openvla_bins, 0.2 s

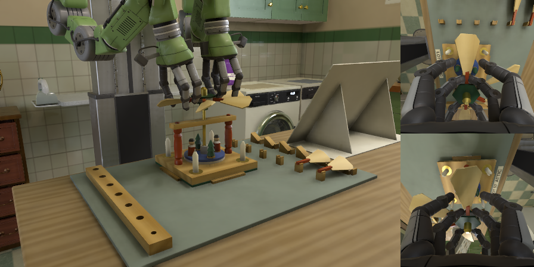R -37 -80 775, 23 90 38, -53 -21 82, 47, tips 18 -31 146, 18 32 147, -18 18 148, -18 -13 146. L 56 -103 829, 10 95 29, 53 20 -82, 41, tips 18 28 146, 18 -29 147, -18 -10 145, -18 9 145. Base. Camera 309, -1 -97 -25

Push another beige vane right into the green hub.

128 126 127 128 128 128 95 128 128 128 128 128 128 128 125 128 128 127 129 128 128 128 128 128 128 87 128 129 128 128 127 128 128 121 130 128 135 130 128 128 128
